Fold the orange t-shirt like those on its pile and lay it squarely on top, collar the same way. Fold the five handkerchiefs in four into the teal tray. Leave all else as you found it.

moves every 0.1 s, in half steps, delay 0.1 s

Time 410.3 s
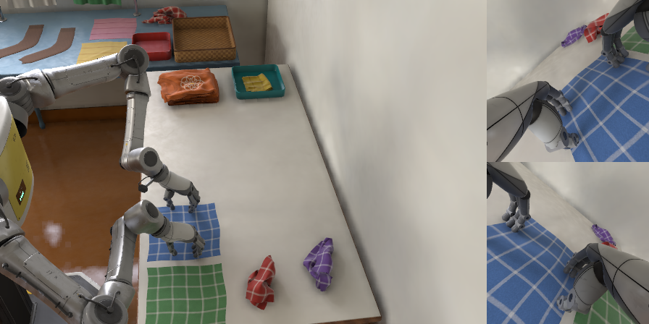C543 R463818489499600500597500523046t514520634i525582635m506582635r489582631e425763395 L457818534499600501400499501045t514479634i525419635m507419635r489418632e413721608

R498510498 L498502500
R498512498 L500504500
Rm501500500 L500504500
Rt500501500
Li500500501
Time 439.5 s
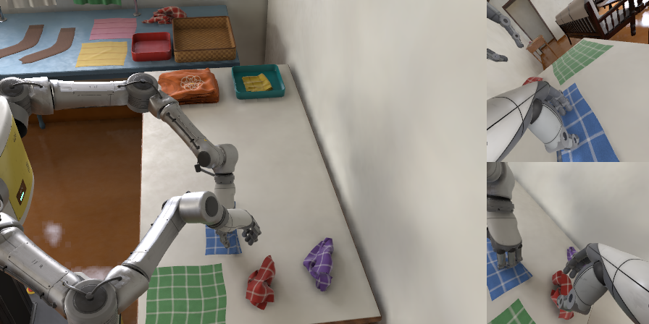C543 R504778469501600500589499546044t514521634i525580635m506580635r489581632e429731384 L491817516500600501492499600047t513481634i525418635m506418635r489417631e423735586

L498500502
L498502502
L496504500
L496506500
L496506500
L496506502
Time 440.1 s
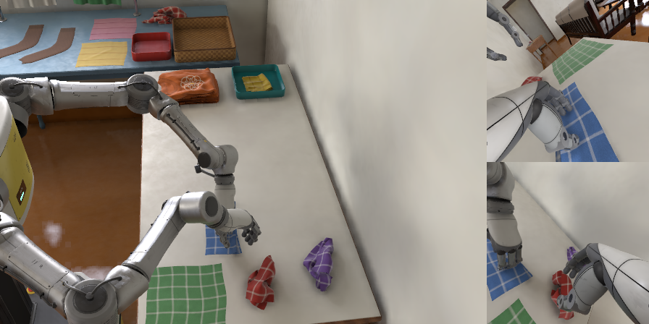C543 R504778469501600500589499546044t514521634i525580635m506580635r489581632e429731384 L491818516500600500492500600047t513481634i525418635m506418635r489417631e423736586

hold
Li500500501
Lm501499501
Li499499501
hold
Lt501496500i500503500m500502500r500503500
L498506502t501495500i500505500m500505500r500505500
Lt501495500i500506500
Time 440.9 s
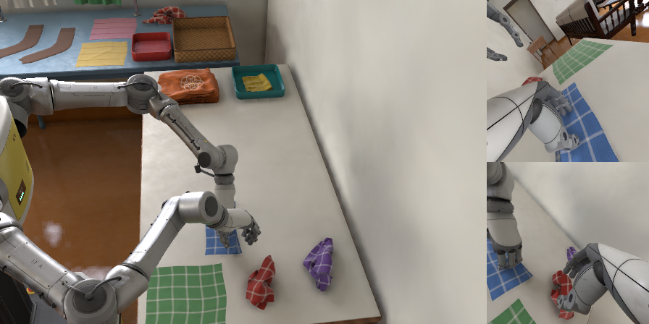C543 R504778469501600500589499546044t514521634i525580635m506580635r489581632e429731384 L491818516500600500492500600046t513481634i525418636m507418635r489417631e423737586

L496504502t501495500i500506500m500505500r500505500
Li500506500m500505500r500505500
Lt501496500i500506500m500505500r500505500
Lt501496500i500506500m500505500r500505500
Lt501496500i500506500m500505500r500505500
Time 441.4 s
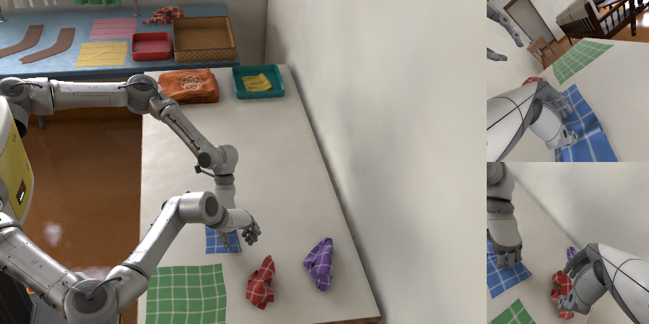C543 R504778469501600500589499546044t514521634i525580635m506580635r489581632e429731384 L491818516500600500492500600031t515473634i525426636m507427635r489426631e423737586

Lt501496500i500506500m500505500r500505500
Lt501496500i500507500m500505500r500505500
L497506504t501496500i500507500m500505500r500505500
Lt501496500i500507499m500505500r500505500
Lt501495500i500507499m500505500r500505500
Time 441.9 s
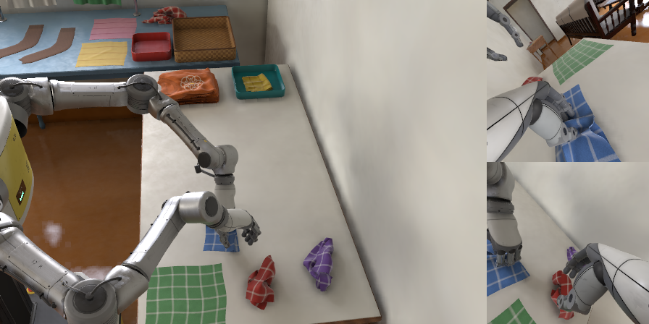C543 R504778469501600500589499546044t514521634i525580635m506580635r489581632e429731384 L491818516500600500492500600018t515468634i525434636m507434635r489434631e423737586

Lt501495500i499506500m500505500r500505500
L496504502t501495500i499505500m500505500r500505500
Lt501495500i500505500m500505500r500505500
Lt501495500i500506500m500505500r500505500
Lt501495500i500505500m500505500r500505500
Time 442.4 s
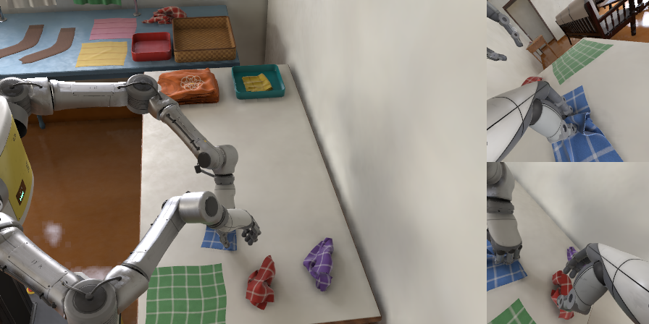C543 R504778469501600500589499546044t514521634i525580635m506580635r489581632e429731384 L491818516500600500492500600003t516462635i525442636m507442635r489442631e423737586

Lt501495500i500506499m500505500r500505500
Lt501493500m500506500r500505500
Lt501494498i499504499m499502499
Lt501488497i498507498m499504498
Lt502486495i498508497m499506497
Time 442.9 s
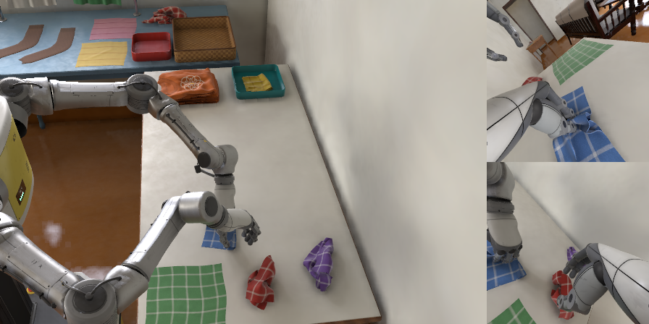C543 R504778469501600500589499546044t514521634i525580635m506580635r489581632e429731384 L491818516500600500492500600000t517461636i526446636m507445637r489448632e423736586

Lt502486496
Lt502486496
Lt502486496
L499504504t502486496
Lt502486496
L496506502t502486496
Lt502486496
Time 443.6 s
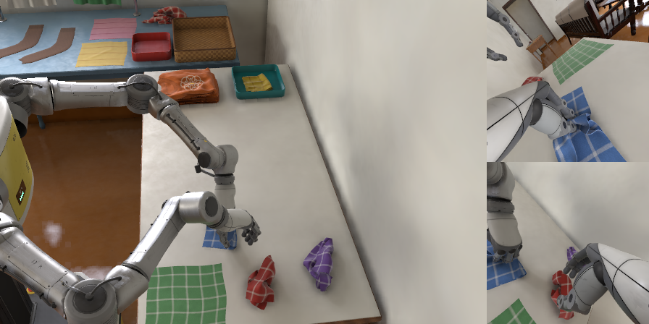C543 R504778469501600500589499546044t514521634i525580635m506580635r489581632e429731384 L491818516500600501492500600000t517461636i526447635m507446636r489449632e423736586

Lt502486496
Lt502486496
Lt502486496
Lt502486496
Lt502486496
Lt502486496
Lt502486496
Lt502486496
Lt502486496
Lt502486496
Lt502486496
L498496502t502481494i496509496m500507497
L496492502t503473490i495513495m499509496
L496484502t503472489i495514494m499509495
L496472502t503472489
L496464502t503473489i498517493
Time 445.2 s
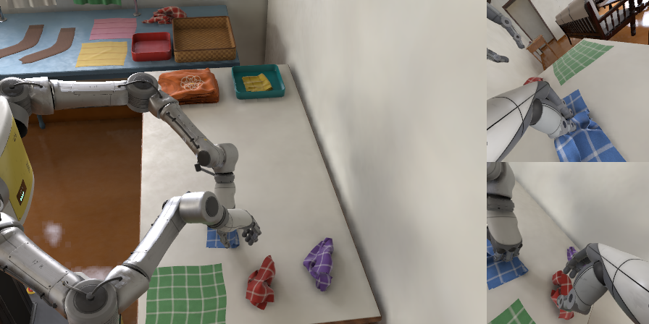C543 R504778469501600500589499546044t514521634i525580635m506580635r489581632e429731384 L491815516500600501492499600000t517459635i522445636m506448635r489449632e423735586

L498462500t503473489
L498464500t503473489
L496466502t503473489
L496464502t503473489e504480498
L496462500t503473489e505480495
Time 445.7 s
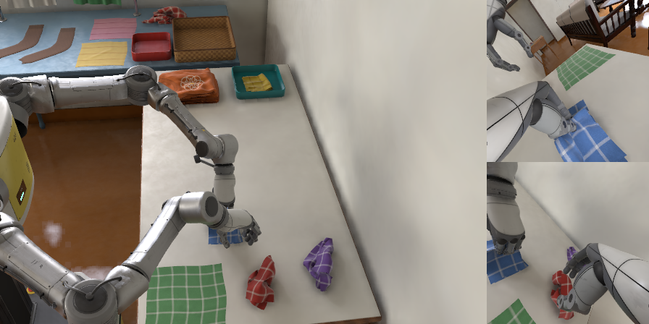C543 R504778469501600500589499546044t514521634i525580635m506580635r489581632e429731384 L491806516500600501492499600000t517459635i518445636m506449635r489449632e423730589

L496464500500500502500t503473489e500484498
L498464502t503473489e500484498
L498464502t503473489
L496466502t503473489
L498462500t503473489
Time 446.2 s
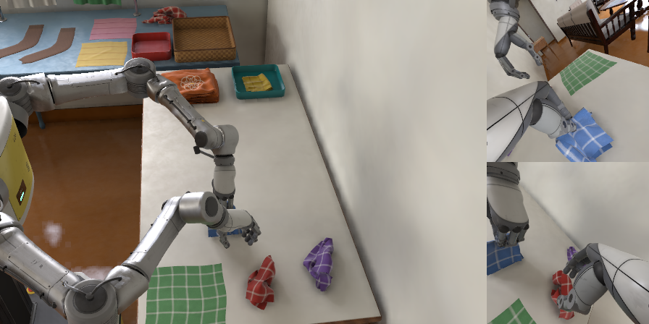C543 R504778469501600500589499546044t514521634i525580635m506580635r489581632e429731384 L491796517499600501492499600000t517459635i518445636m506449635r489449632e423723590

L496464500t503473489
L496464500t503473489
L498464502t503473489
L498466502t503473489
L496474500t503473489
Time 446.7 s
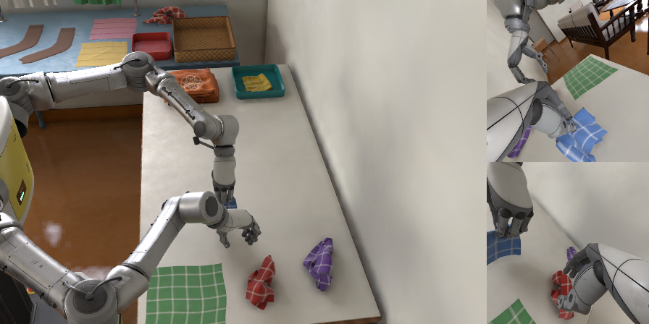C543 R504778469501600500589499546044t514521634i525580635m506580635r489581632e429731384 L491786516499600501492499600000t517459635i518445636m506449635r489449632e422718591

L496482500t503473489e501492494
Lt503473489e503496492
Lt503473489
Lt503473489
Lt503473489
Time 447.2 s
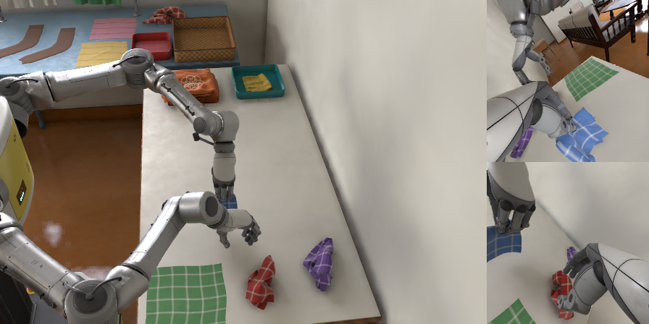C543 R504778469501600500589499546044t514521634i525580635m506580635r489581632e429731384 L491784516499600501492499600000t517459635i518445636m506449635r489449632e422716591

Lt503473489
Lt503473489
Lt503473489
Lt503473489
Lt503473489
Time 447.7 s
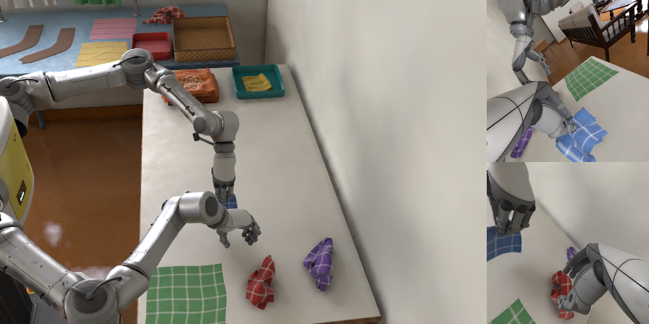C543 R504778469501600500589499546044t514521634i525580635m506580635r489581632e429731384 L491784516499600501492499600000t517459635i518445636m506449635r489449632e422716591

Lt503473489
Lt503473489
Lt503473489
R499498504500498500500 L497496504498496500500t503473489
R499498510 L497494508498492498500t503473489
R498498516 L496492517496488497500t503473489
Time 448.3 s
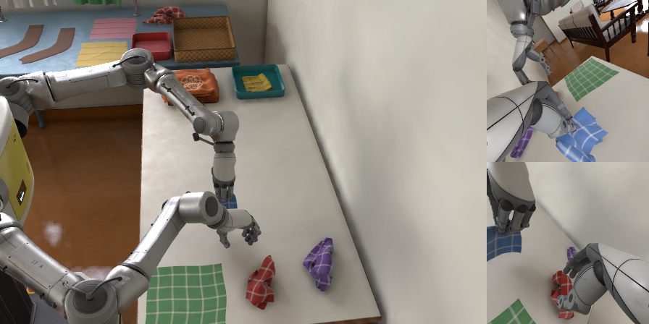C543 R504778469501600500589499547044t514521634i525580635m506580635r489581632e429731385 L491784517499600500490500600000t517459635i518445636m506449635r489449632e422716593

R497498523 L495488525494482497500t503473489
R497496529 L495486527492478497500t503473489
R497496529498498500500 L495484529492478497500t503473489
R497498529 L495486529494478497500t503473489
R499498528500498500500 L495488529494478497500t503473489e481480528
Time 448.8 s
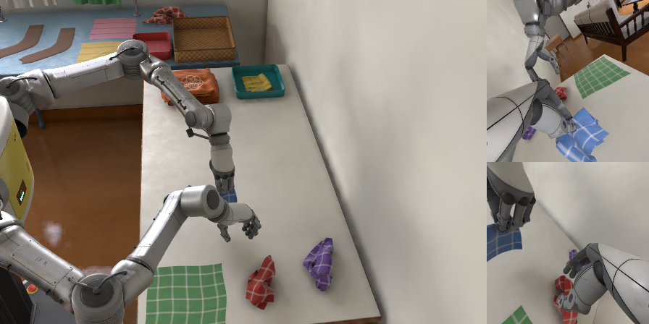C543 R504778475500600500588500547044t514521634i525580635m506580635r489581632e431732388 L490781522502600495475506597000t517459635i518445636m506449635r489449632e417713601

R499498526 L495488529492478497500t503473489
R497498527 L493488527492476497500t503473489
R499498526500498500500 L493490529494476497500t503473489
R499498526 L495490529494478497500t503473489
R497500527 L497490529494478497500t503473489
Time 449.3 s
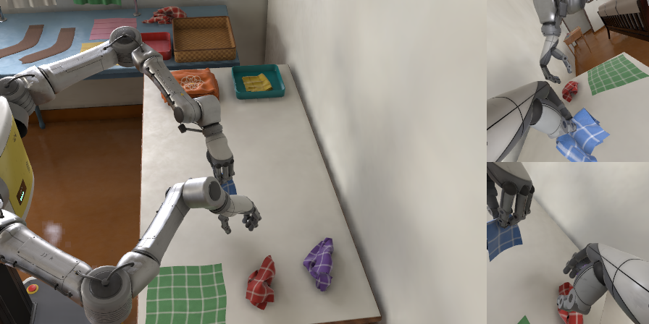C543 R504778482500600500588500548044t514521634i525580635m506580635r489581632e434733394 L490779530507599489455513588000t517459635i518445636m506449635r489449632e411706610

R499498526 L495490529494478497500t503473489
R499498528500498500500 L495492527496476499500t503473489
R497498527 L495492529498476498500t503473489e488462501
R497498527 L495492529500476498500t503473489e488472503
R499498526500498500500 L495492527500476500500t503473489
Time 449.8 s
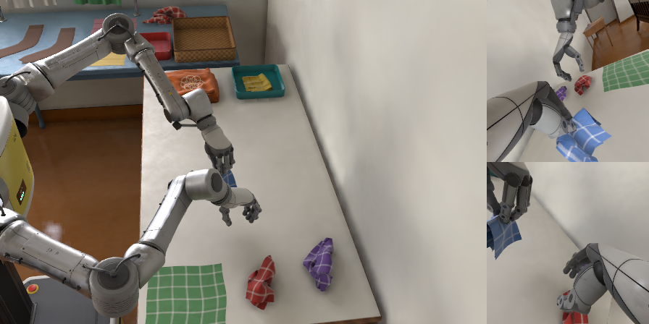C543 R505778490499600500587501549044t514521634i525580635m506580635r489581632e437734400 L490776538511598487437518576000t517459635i518445636m506449635r489449632e405697614

R499498526 L495494525500476500500t503473489
R497500529 L495494529500476500500t503473489
R497500527500498498500 L495494529498476500500t503473489
R497498527 L497492529498476500500t503473489
R499498524 L497492529500476498500t503473489
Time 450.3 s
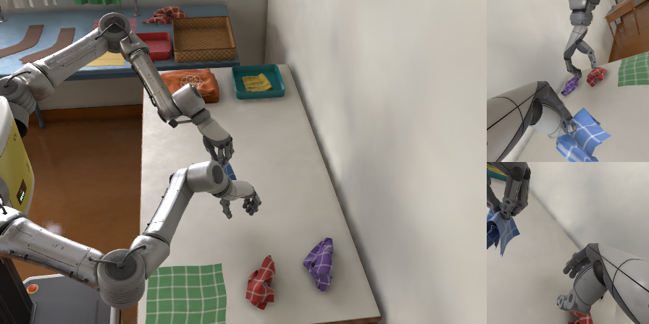C543 R505779497499600499586501551044t514521634i525580635m506580635r489581632e440735406 L490775546514598489421517559000t517459635i518445636m506449635r489449632e400702622

R499500524e509498527 L497494529502476498500t503473489
R499500526500498500500 L497496529500476500500t503473489
R499500524 L497494529500478502500t503473489
R497502527502498500500 L497494529500478502500t503473489
R497500525 L497496527500476504500t503473489
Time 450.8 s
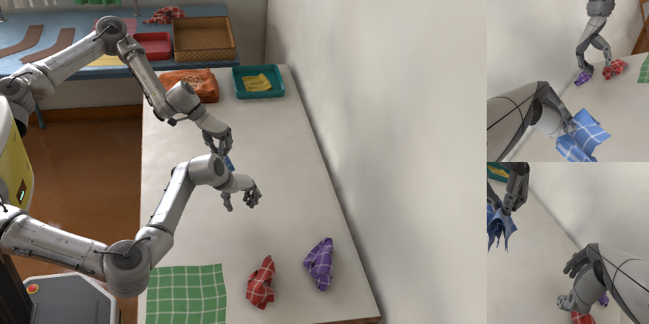C543 R505779504499600499586501552044t514521634i525580635m506580635r489581632e442734412 L490773554516598493410517540000t517459635i518445635m506449635r489449632e395707627

R497500525 L497496527502476504500t503473489
R497500527500498500500 L497494529503478506500t503473489e501488496
R499502526 L497494529503478506500t503473489
R499502524500498498500 L497494529503476506500t503473489
R497502525 L497496529503476506500t503473489
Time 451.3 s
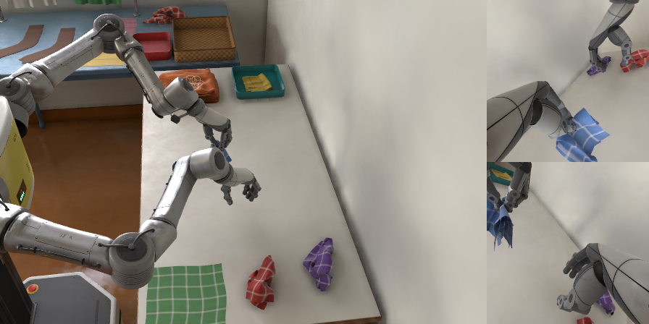C543 R505780512499600500585501553044t514521634i525580635m506580635r489581632e443735419 L489773563513599497403513519000t517459635i518445635m506449635r489449632e394705628

R497500525 L497496529503478506500t503473489
R499500522500498500500 L497496527501480506500t503473489
R498500518 L497496523500482504500t503473489
R496500513 L498496514502488502500t503473489
L497496504502494502500t503473489
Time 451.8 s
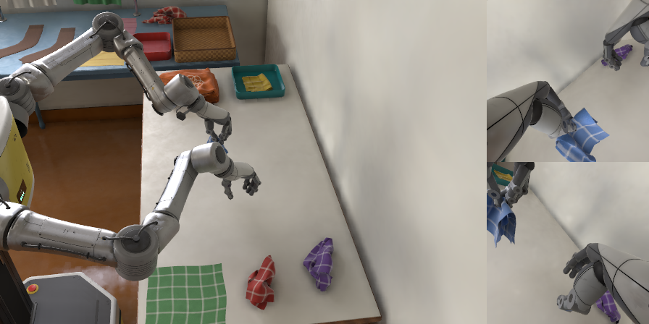C543 R505781519500600499584501554044t514521634i525580635m506580635r489581632e444736425 L489772571508600499400508499000t517459635i518445635m506449635r489449632e393704628

R498498498 Lt503473489
Lt503473489
Lt503473489
Lt503473489
Lt503473489
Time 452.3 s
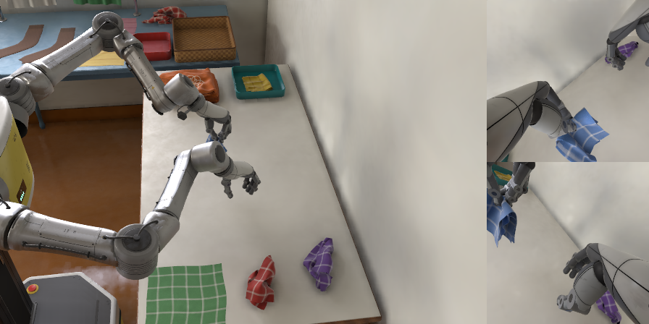C543 R505781519500600499584501554044t514521634i525580635m506580635r489581632e444736425 L489772571507600500400507497000t517459635i518445635m506449635r489449632e393704628

R500498496 L500500496t503473489
Lt503473489
Lt503473489
Lt503473489
Lt503473489
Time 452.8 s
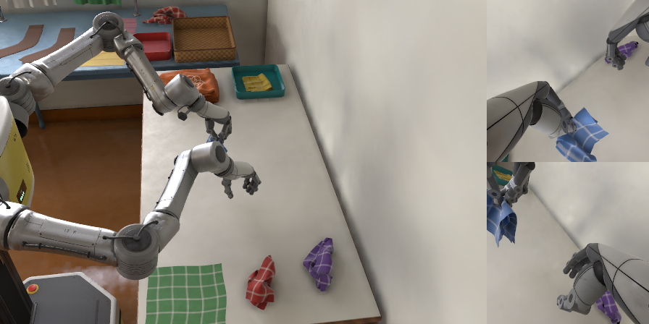C543 R505781519500600499584501554044t514521634i525580635m506580635r489581632e444736425 L489772571507600500400507497000t517459635i518445635m506449635r489449632e393704628

Lt503473489
Lt503473489 B500502500
Lt503473489 B501507500
Lt503473489 B502514500
Lt503473489 B503522500
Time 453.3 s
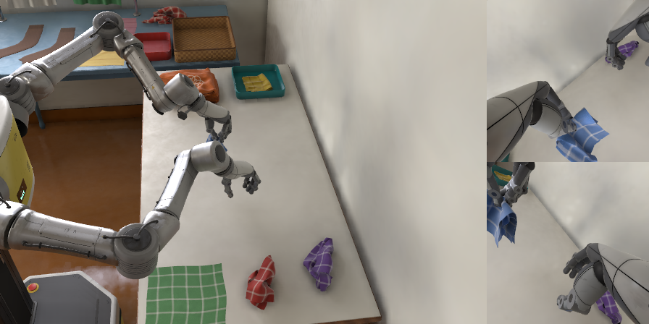C543 R505781521500600500584500554044t514521634i525580635m506580635r489581632e444736426 L489772573507600501400507497000t517459635i518445635m506449635r489449632e393704629

Lt503473489 B505529499
Lt503473489 B506535499
Lt503473489 B506541500
Lt503473489 B507547500
Lt503473489 B508553499
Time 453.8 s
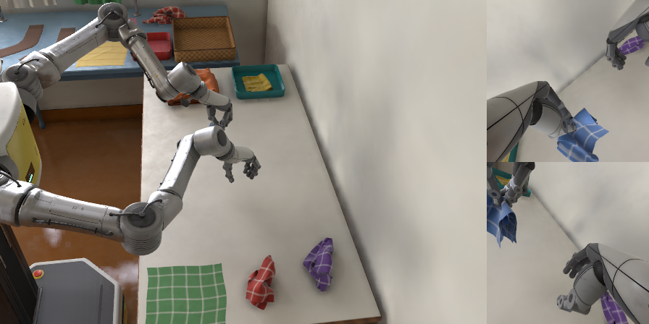C543 R505781539500600500584500554044t514521634i525580635m506580635r489581632e444736443 L490772591507600501400507497000t517459635i518445635m506449635r489449632e394704646

Lt503473489 B509557499
L498498502t503473489 B509561499
Lt503473489 B510565499
Lt503473489 B510567499
Lt503473489 B510569500
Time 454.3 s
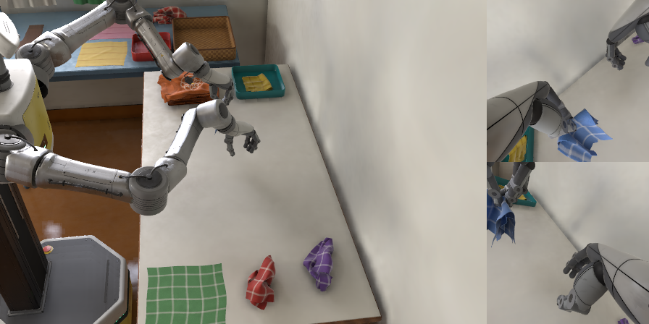C543 R506781572500600499584500554044t514521634i525580635m506580635r489581632e444736475 L490772624507600501400507498000t517459635i518445636m506449635r489449632e395704678

Lt503473489 B511570500
Lt503473489 B511571499
Lt503473489 B511570499
Lt503473489 B511569499
Lt503473489 B510567499
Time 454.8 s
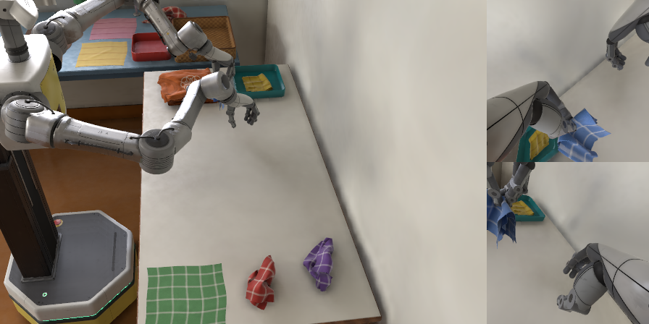C543 R506781611500600499584501554044t514521634i525580635m506580635r489581632e445736514 L491772663507600500400507498000t517459635i518445636m506449635r489449632e395704717

R498498496 Lt503473489 B509564499
Lt503473489 B509561500
Lt503473489 B509557500
Lt503473489 B508552499
Lt503473489 B507547499
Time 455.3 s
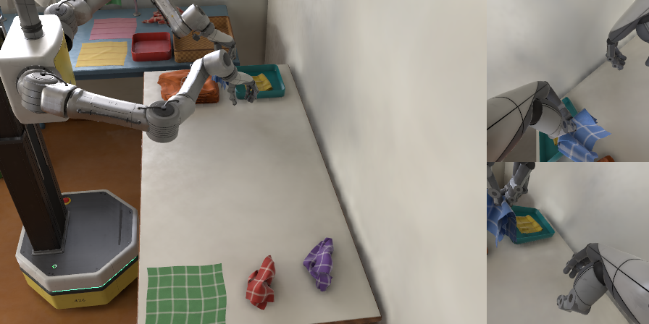C543 R507781647500600499585501553044t514521634i525580635m506580635r489581632e445736554 L492772700507600500400507498000t517459635i518445636m506449635r489449632e396704757

Lt503473489 B506542499
Lt503473489 B506535500
Lt503473489 B505529500
Lt503473489 B503522500
Lt503473489 B502515499
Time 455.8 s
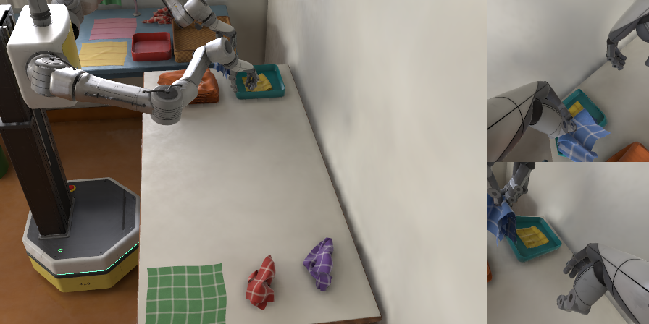C543 R507781665500600499585501553044t514521634i525580635m506580635r489581632e445736570 L492772717507600500400507498000t517459635i518445636m506449635r489449632e397704773

Lt503473489 B501507500
Lt503473489
Lt503473489
Lt503473489
Lt503473489
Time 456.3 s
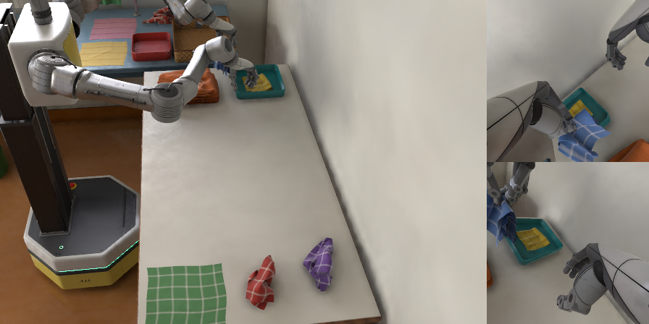C543 R507781667500600499585500553044t514521634i525580635m506580635r489581632e445736574 L492772719507600500400507498000t517459635i518445636m506449635r489449632e397704777

Lt503473489
Lt503473489
Lt503473489
Lt503473489
Lt503473489
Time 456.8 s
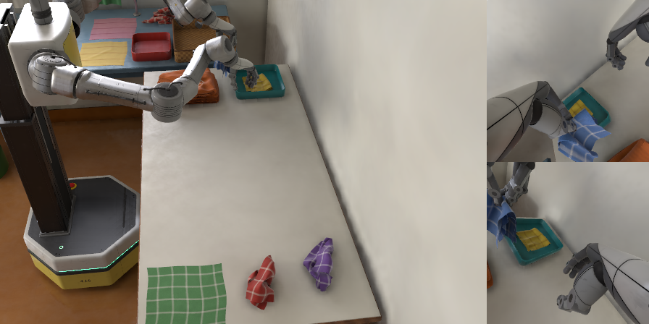C543 R507781667500600499585501553044t514521634i525580635m506580635r489581632e445736574 L492772719507600500400507498000t517459635i518445636m506449635r489449632e397704777

Lt503473489
L500502500t503473489
L504510503t503473489
L509520507500500502500t503473489
L516528512t503473489
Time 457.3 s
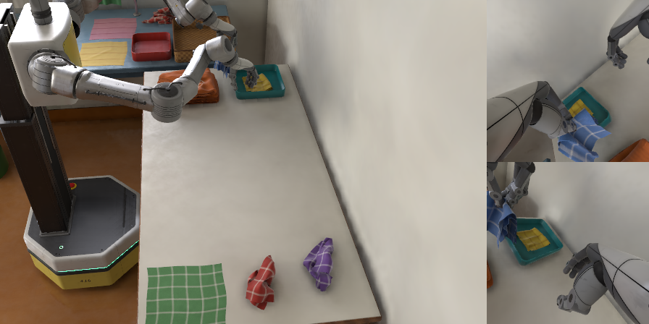C543 R507781667500600499585500553044t514521634i525580635m506580635r489581632e445736574 L493775720506600500400506498000t517459635i518445636m506449635r489449632e398705777

L522530511500498502500t503473489
L524530511500498504500t503473489
L525528509t503473489
L527526507500500502500t503473489
L529524505498500502500t503473489
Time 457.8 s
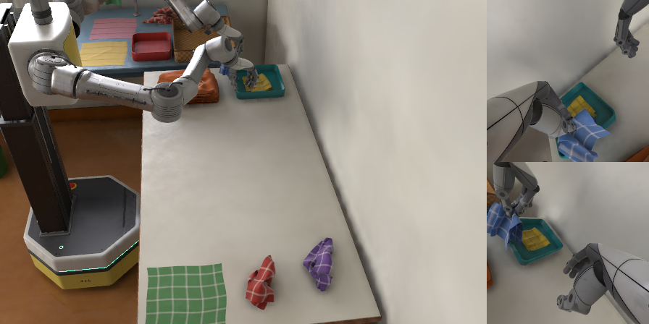C543 R507781667500600499585501553044t514521634i525580635m506580635r489581632e445736574 L500783723503600500400503498000t517459635i518445636m506449635r489449632e401710775

L533522504500500502500t503473489
L535520504500500502500t503473489e531514470
L534520502500500502500t503473489e530510468
L534520502t503473489
L535522504t503473489
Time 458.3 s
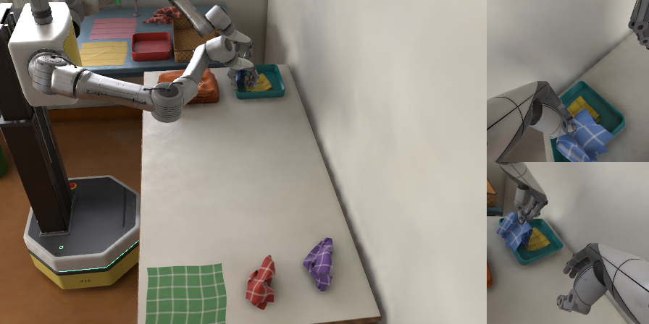C543 R507781667500600499585500553044t514521634i525580635m506580635r489581632e445736574 L509790725500600500400500498000t517459635i518445636m506449635r489449632e408713768

L533524504500498500500t503473489
L532524502t503473489
L532522502t503473489
L531522502502500498500t503473489
L529526503t503473489
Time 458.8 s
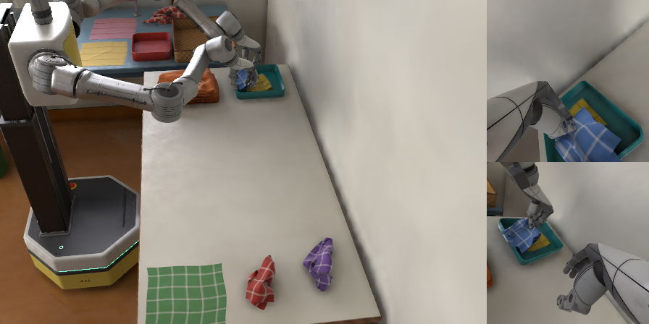C543 R507781667500600499585500553044t514521634i525580635m506580635r489581632e445736574 L519797726499600500400499497000t517459635i518445636m506449635r489449632e414719761

L529528503500500500500t503473489
L529526503500500502500t503473489
L529526503500500502500t503473489
L528528501500500502500t503473489
L529530503502500504500t503473489
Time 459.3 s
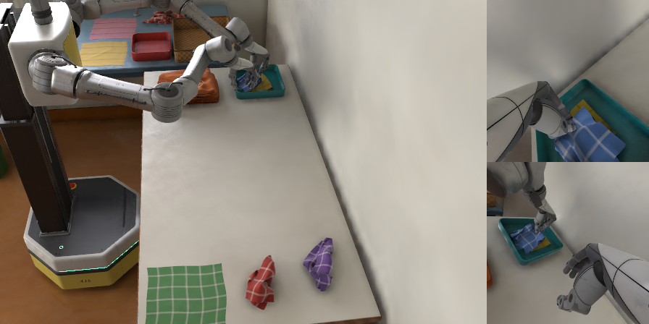C543 R507781667500600499585500553044t514521634i525580635m506580635r489581632e445736574 L528805727497600499400497498000t517459635i518445636m506449635r489449632e420726752

L525526503t503473489
L518520500t503473489
L508512499500500500500t503473489
L500504500t503473489
Lt503473489
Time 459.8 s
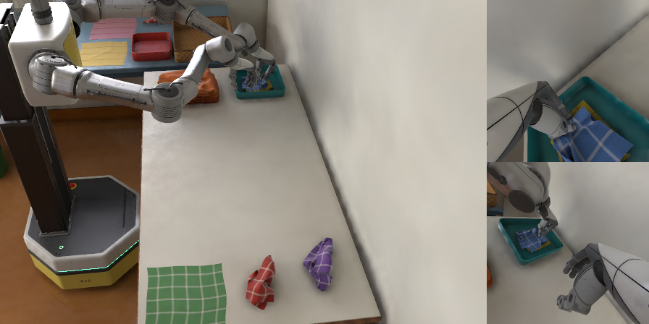C543 R507781667500600499585500553044t514521634i525580635m506580635r489581632e445736574 L533811728495600499400494498000t517459635i518445636m506449635r489449632e425734739

Lt503473489
Lt503473489
Lt503473489
Lt503473489
L492496497t503473489
Lt503473489
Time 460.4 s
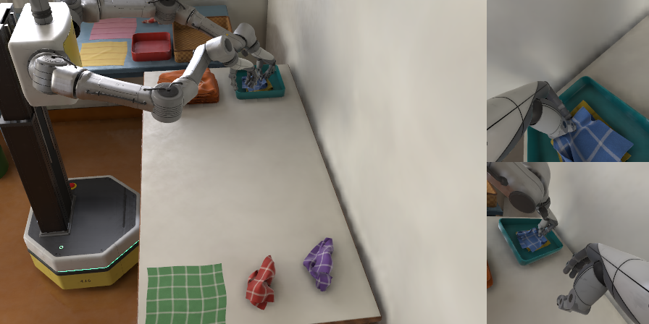C543 R507781667500600499585500553044t514521634i525580635m506580635r489581632e445736574 L533811728495600500400495498000t517459635i518445636m506449635r489449632e425734739

Lt503473489
L494496499t503473489
Lt503473489
Lt503473489r500499500
L498498498t502481493i504511496m500500499r500495500
L500498500t500498497i505499499m500489501r500485501
L500498498t498511499i505484501m500486500r500481500
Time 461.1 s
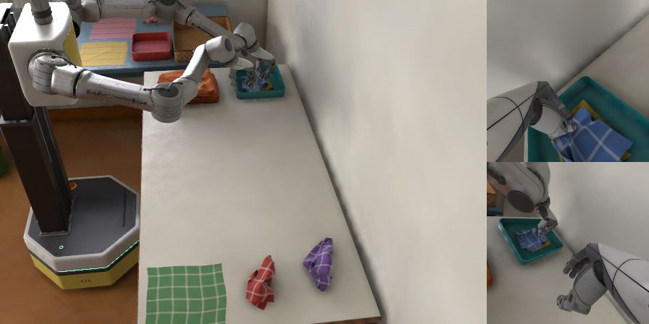C543 R507781667500600499585500553044t514521634i525580635m506580635r489581632e445736574 L533811728495600500400495498000t517459635i520445636m506448635r489448631e425734739

L500496498t498514499i502480500m500480500r500486500
L500496500500498500500t498515500i502481499r500490499
L500496500t499507500i501493499m500492500
L500498500t500502500r500496500
L500498500502500500500
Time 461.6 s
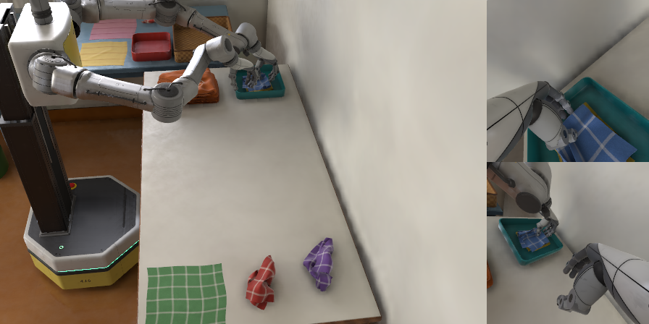C543 R507781667500600499585500553044t514521634i525580635m506580635r489581632e445736574 L535811728495600499400495497031t515473634i525425635m506426635r489427631e426736736

L498496498t500499500
L498496498
L500496500
L500496498
L500494498
